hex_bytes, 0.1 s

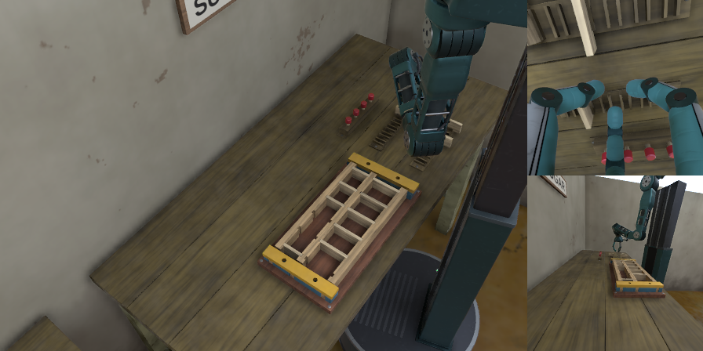R 398 1166 1195, -1 100 -1, -98 -1 -20, 29, tips 0 -23 152, 20 12 152, -20 11 153. Base. Camera 1260, -6 77 64, 100 7 0

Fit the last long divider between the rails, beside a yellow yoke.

8537368188017FC8D7CD5800800800800800800800800800800800800
